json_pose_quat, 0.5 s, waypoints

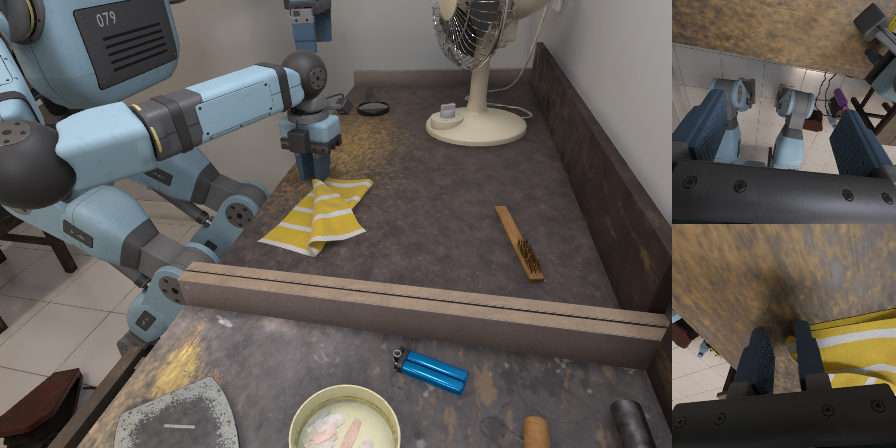R 595 -205 16, 0 0 -100, 98 -22 0, 22. L 563 -32 211, 0 0 -100, 0 -100 0, 94. Camera 836 -865 357, -25 80 -55, 96 25 -8
{"right": {"position": [0.595, -0.205, 0.016], "rotation": [0.002, 0.781, 0.624, -0.001], "gripper": 0.022}, "left": {"position": [0.563, -0.032, 0.211], "rotation": [0.000, -1.000, 0.000, 0.000], "gripper": 0.094}}

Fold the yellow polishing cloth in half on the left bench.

{"right": {"position": [0.593, -0.206, 0.035], "rotation": [0.003, 0.780, 0.626, -0.001]}}
